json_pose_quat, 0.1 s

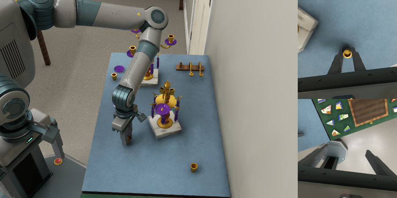R 478 -212 1179, 0 0 -100, 0 -100 0, 128. L 417 229 775, 0 0 -100, 7 -100 0, 28. Base. Camera 893 -414 1821, -35 61 -71, 87 50 0
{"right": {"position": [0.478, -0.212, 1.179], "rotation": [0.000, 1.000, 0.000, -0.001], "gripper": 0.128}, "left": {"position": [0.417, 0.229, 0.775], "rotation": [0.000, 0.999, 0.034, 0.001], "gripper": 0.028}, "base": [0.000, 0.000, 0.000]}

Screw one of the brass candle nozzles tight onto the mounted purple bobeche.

{"left": {"position": [0.417, 0.230, 0.788], "rotation": [0.000, 0.999, 0.043, 0.001], "gripper": 0.020}}
